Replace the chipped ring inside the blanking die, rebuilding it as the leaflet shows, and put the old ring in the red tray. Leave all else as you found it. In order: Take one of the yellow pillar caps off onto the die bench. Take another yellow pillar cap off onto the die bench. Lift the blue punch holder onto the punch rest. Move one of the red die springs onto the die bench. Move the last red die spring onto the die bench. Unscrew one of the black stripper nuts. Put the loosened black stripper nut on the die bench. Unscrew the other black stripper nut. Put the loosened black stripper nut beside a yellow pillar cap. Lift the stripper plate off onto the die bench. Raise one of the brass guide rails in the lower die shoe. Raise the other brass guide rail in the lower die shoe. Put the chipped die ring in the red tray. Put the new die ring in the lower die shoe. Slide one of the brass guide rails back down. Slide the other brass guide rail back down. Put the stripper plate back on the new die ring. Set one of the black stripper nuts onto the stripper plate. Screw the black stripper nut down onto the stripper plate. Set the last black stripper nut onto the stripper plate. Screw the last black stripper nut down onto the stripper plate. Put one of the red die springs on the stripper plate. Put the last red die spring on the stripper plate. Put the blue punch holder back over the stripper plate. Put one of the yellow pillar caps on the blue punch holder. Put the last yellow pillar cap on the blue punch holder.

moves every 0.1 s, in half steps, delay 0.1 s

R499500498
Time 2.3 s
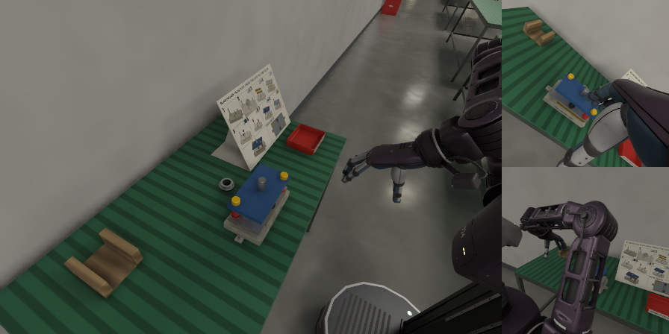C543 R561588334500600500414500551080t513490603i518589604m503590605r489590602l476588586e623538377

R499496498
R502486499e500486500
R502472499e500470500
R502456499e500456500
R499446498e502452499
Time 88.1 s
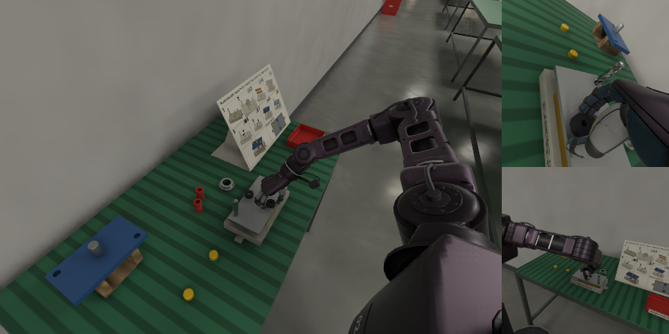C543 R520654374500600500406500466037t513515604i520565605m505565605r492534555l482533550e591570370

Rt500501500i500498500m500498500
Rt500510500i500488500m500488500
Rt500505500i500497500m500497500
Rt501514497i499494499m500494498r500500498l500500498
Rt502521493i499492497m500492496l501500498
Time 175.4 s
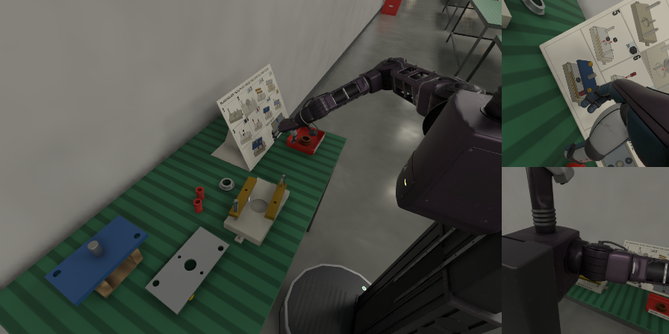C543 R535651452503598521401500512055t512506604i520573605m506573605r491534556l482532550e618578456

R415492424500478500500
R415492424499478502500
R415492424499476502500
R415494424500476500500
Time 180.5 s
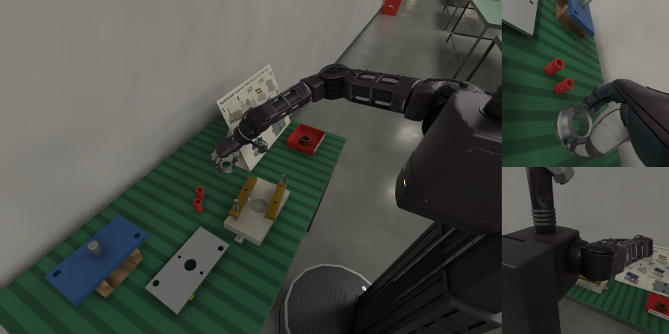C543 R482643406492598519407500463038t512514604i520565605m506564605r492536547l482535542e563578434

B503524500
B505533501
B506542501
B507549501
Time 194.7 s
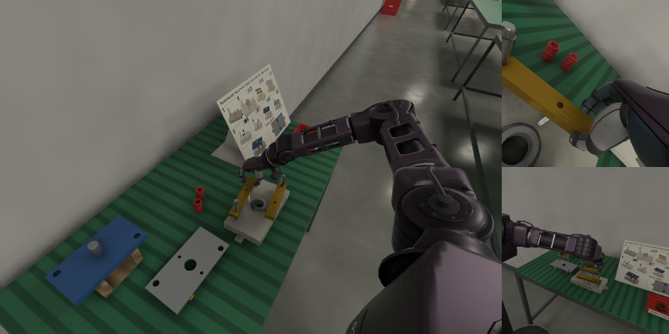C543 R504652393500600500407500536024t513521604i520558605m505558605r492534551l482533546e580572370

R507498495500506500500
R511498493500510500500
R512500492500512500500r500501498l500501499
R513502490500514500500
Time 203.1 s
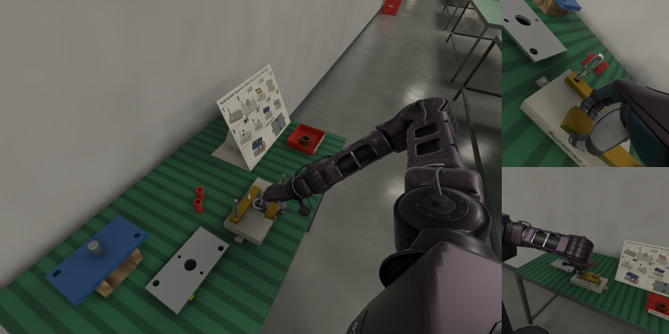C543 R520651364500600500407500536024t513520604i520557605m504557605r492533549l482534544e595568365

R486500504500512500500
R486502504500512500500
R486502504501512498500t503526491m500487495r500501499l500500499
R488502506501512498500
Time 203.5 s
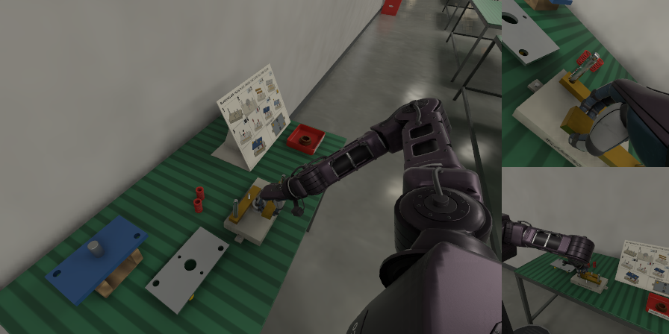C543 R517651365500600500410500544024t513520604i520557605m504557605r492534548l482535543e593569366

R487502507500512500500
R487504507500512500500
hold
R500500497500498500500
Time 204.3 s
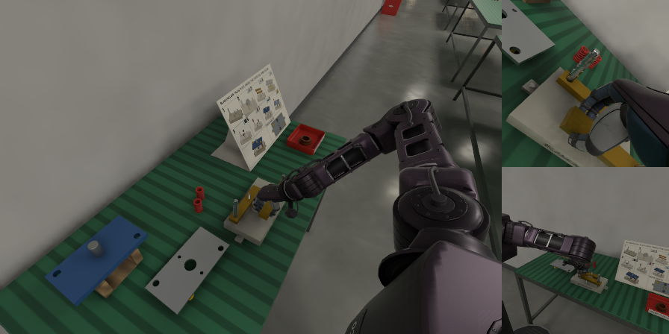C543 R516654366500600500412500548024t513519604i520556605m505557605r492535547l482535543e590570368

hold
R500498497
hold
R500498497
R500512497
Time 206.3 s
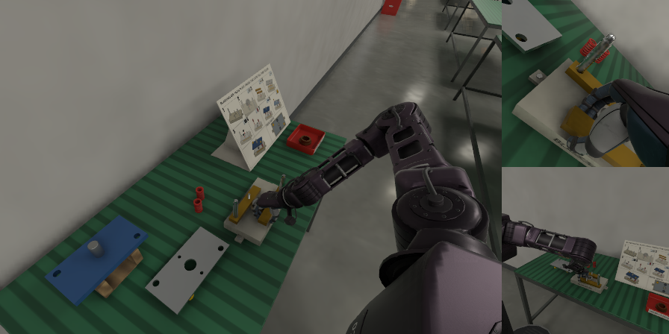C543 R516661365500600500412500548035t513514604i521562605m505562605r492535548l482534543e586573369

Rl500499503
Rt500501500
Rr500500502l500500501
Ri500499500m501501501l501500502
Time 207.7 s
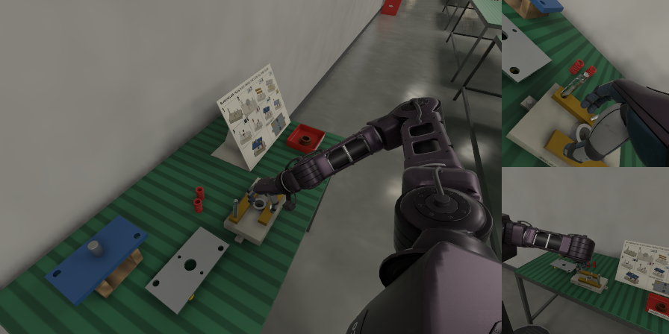C543 R512641363500600500412500548052t513507604i520572605m506572605r492534555l482533550e591568367

R447452470
R430478459
R415504452500502500500e394520529
R412526449502502501500
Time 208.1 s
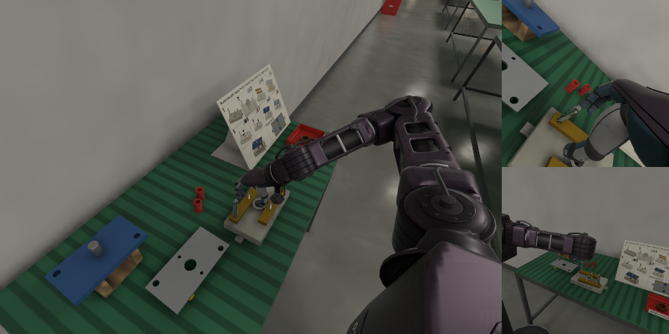C543 R502630357499600501413499548052t513507604i520572605m505572605r492534555l482533550e583570370

R411538451
R412546447500502503500
R412546447
R410548445500502503500
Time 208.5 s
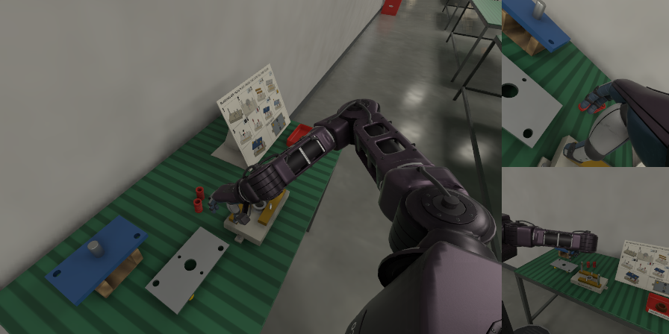C543 R484637347499600501413498550052t513507604i520572605m505572605r492534555l482533550e560575373

R410548445502502501500
R412548447503502503500e395538464
R419542450
R433536459500502503500
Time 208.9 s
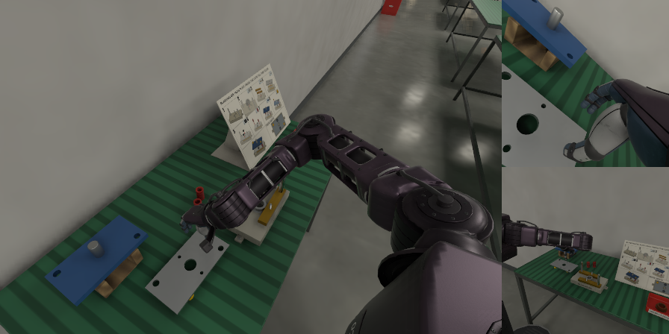C543 R467647337498600502414497551052t513507604i520572605m505572605r492534555l482533550e537584367

R454524471500502503500
R479512485
hold
hold
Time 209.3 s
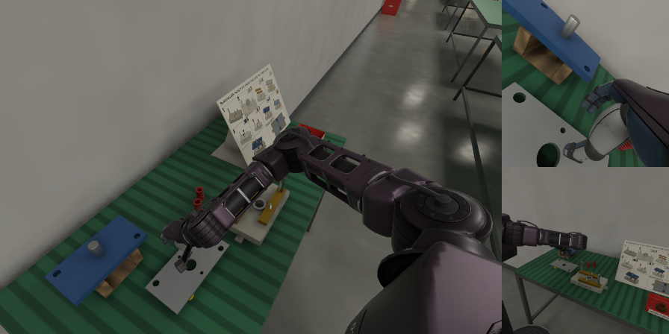C543 R457652331497600502415496552052t513507604i520572605m505572605r492534555l482533550e527588362

R501498498
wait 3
R501498498
hold
hold
R503522497503500505500
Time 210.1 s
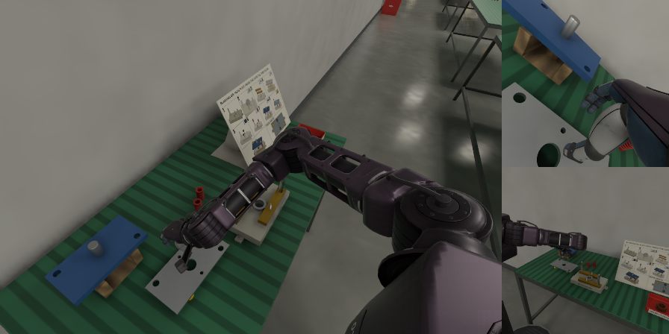C543 R457652331496600502415496552052t513507604i520572605m505572605r492534555l482533550e527588362

R504548495508500509500
R505558494508500509500
R501550496505498507500e499526489
R498538499
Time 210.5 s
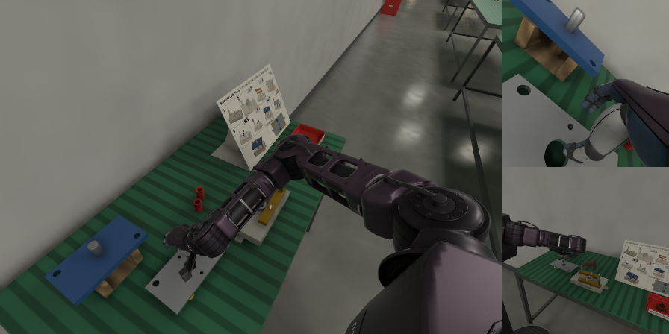C543 R457659331492600506415491551052t513507604i520572605m505572605r492534555l482533550e528594360

R498528499
R500516500
R501506498
hold
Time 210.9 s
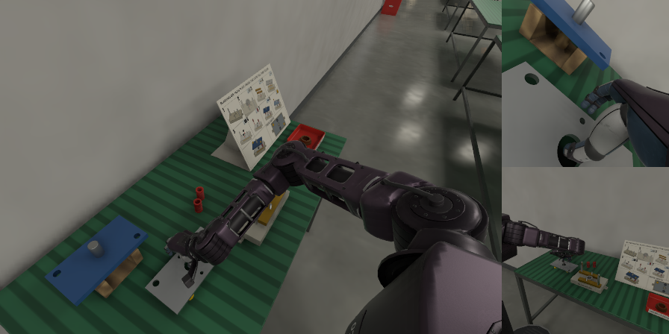C543 R457665331491599506415489551052t513507604i520572605m505572605r492534555l482533550e527596358

Rt500506500i500495500m500495500
hold
Ri500495500m500495500
Rt500504500i500495500m500495500
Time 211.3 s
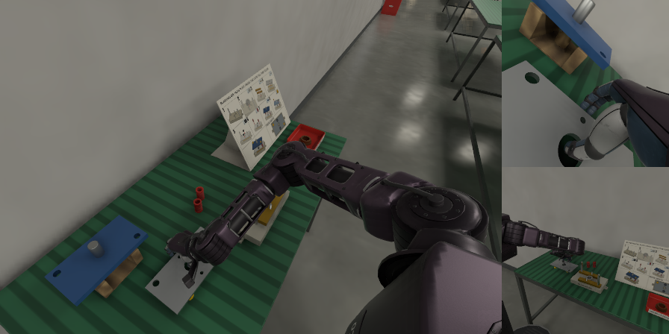C543 R457665331491599506415489551044t513511604i520568605m505568605r492534555l482533550e527596358

Rt500504500i500495500m500495500
Rt500504500i500495500m500495500
Rt500504500i500501500m500501500
Rt500505500i500497500m500496499
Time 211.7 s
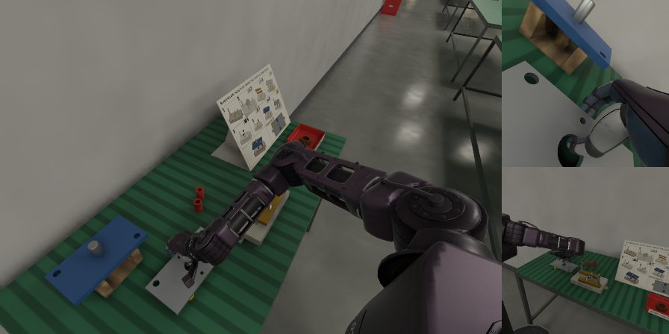C543 R457665331491599506415489551036t513515604i520564605m505564606r492534555l482533550e527596358

Rt501521495i499489498m499489496r499500498l500500498
Rt503534487i498481495m499481493
Rt504538484i498479494m499479492r500500497l501500498
Rt504538484i498478494m499478492l501500498
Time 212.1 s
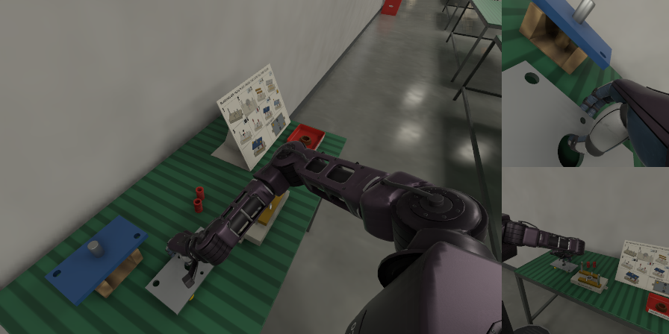C543 R457665331491599506415489551032t513518604i520563605m505563605r491534554l482533549e527596358

Rr500500498
Rt504538483r500500498l500500498
Rr500500498l500500498
hold
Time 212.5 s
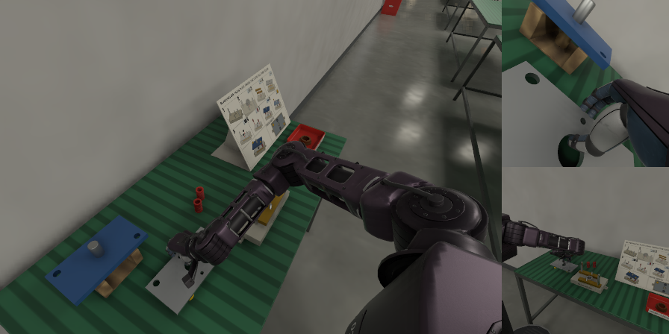C543 R457665331491599506414489551032t513518605i519562605m504562605r492533551l482533546e527596358

R501488498r500500498l500500498
R501468498
R508440506
R517414517500500500500
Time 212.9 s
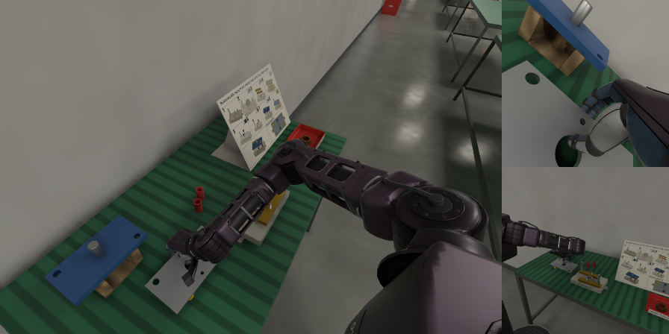C543 R457662331491599506415489551032t513517605i519562605m504561605r492533549l482533544e527595359

R529394528498500499500t504539482m501480492r500501499l500501499e537432540
R533386535
R537388537498500496500
R535394536498498496500
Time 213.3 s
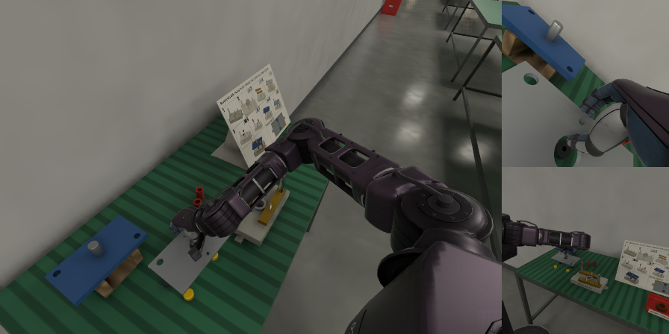C543 R462643337491599506415489551031t513517605i520561605m506561605r492534548l482534543e534584366

R541416541497498495500r499501499l500501499
R551446552497498495500
R564474565498498493500
R573490578498498493500e608474513
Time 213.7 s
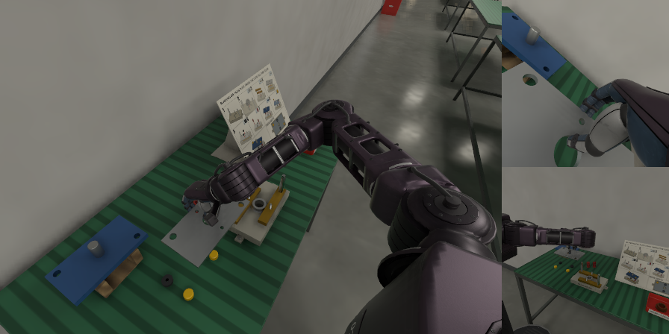C543 R471629347494600504414493550031t513517605i520561605m506561605r491535547l482535542e547575371

R580498586498498493500e614474505
R581502587495498493500
R583502585496498492500
R581502587496498492500
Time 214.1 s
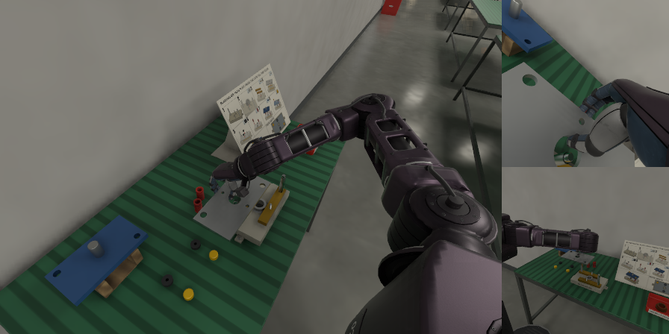C543 R487630364498600502413497549031t513517605i520561605m506561605r491535547l482535542e568571373

R578500582496498492500
R570500575
R554508554498498496500
R532524531
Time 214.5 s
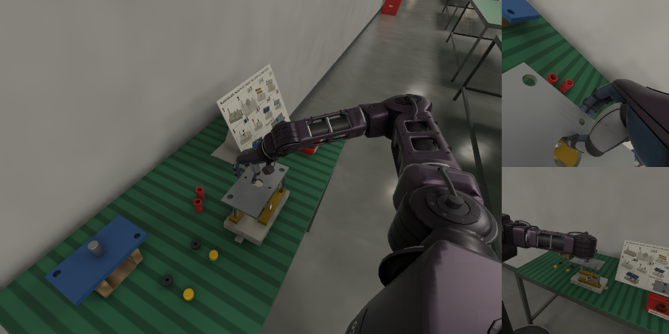C543 R501630380502600500412501547031t513517605i520561605m506561605r491535547l482535542e585568369

R512528510500500497500
R502518501
hold
hold
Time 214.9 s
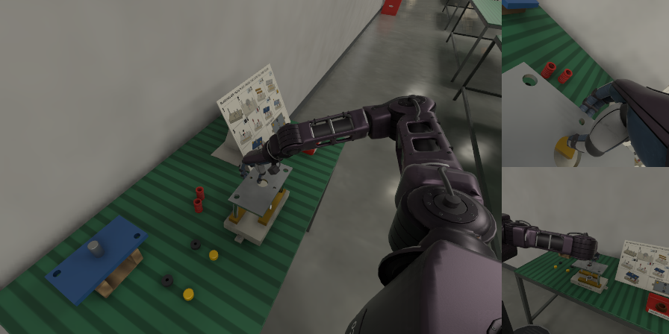C543 R504635383502600500412502547031t513517605i520561605m506561605r491535547l482535542e587568369

hold
hold
hold
R498496496
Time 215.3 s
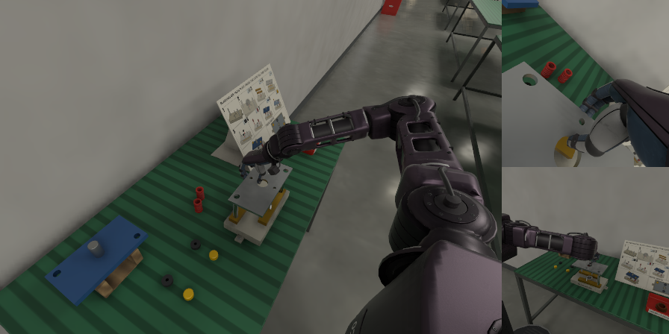C543 R504635383502600500412502547031t513517605i520561605m506561605r491535547l482535542e587568369

hold
R498496496
hold
hold
hold
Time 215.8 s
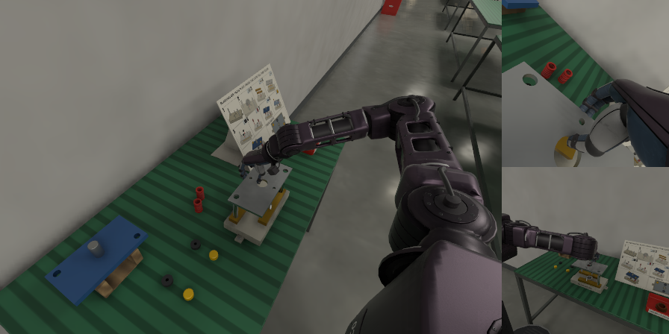C543 R504635383502600500412502547031t513517605i520561605m506561605r491535547l482535542e587568369

R500500497498500499500i498480494m498481493r500501500
R500504500497500500500
R500508500
R500510500499500502500
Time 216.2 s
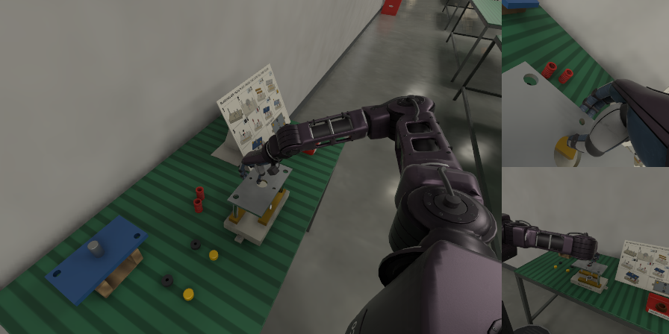C543 R504636383502600499412503547031t513517605i519561605m505561605r491536547l482535542e587568369

R500512497
R500512497
hold
R500500497
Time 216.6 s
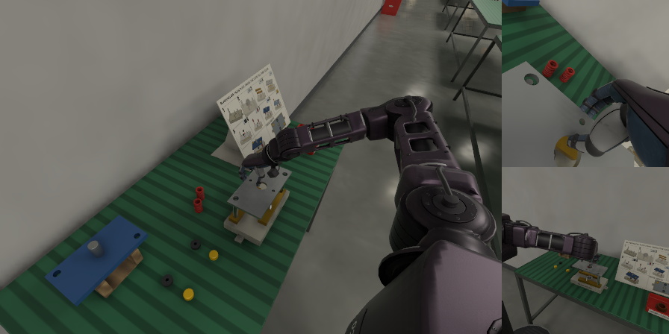C543 R504639383501600498412502547031t513517605i519561605m504561605r491536547l482535542e586569369

hold
hold
R500498497498498499500
R498502496498496499500
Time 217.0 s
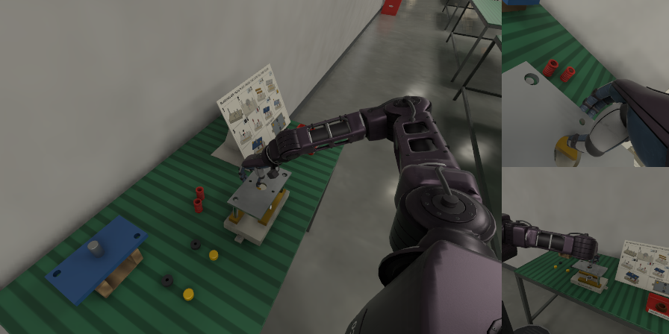C543 R504639383501600498412502547031t513517605i519561605m504561605r491536547l482535542e586569369

R498506496
R500510497
Rt503540481
R501502496
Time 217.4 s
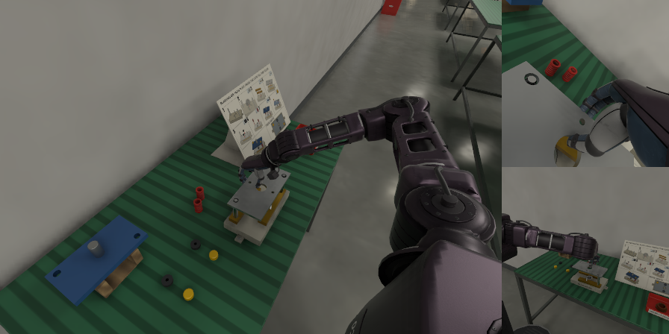C543 R504641383501600498411502546031t513517605i519561605m504561605r491536547l482535542e585569369

R499498494500498500500
hold
R500496497
hold
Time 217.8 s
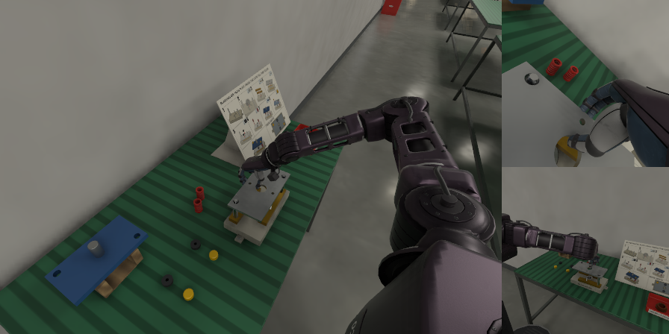C543 R504642383501600498411502545031t513517605i519562605m504561605r491536547l482535542e585569369

R500500497
R500512497
R501522496
R500524497
R500518497
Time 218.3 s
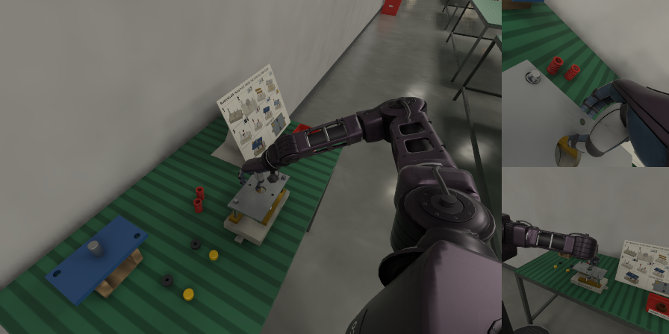C543 R504644383501600498411502545031t513517605i519562605m504561605r491536547l482535542e584570369

R500508497
hold
hold
R501506496
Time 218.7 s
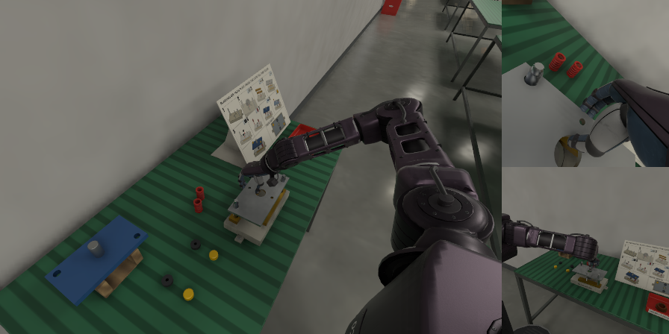C543 R504647383501600498411502545031t513517605i519562605m504561605r491536547l482535542e583571370

R501518496
R500524497
R500522497
R500514497t502539482
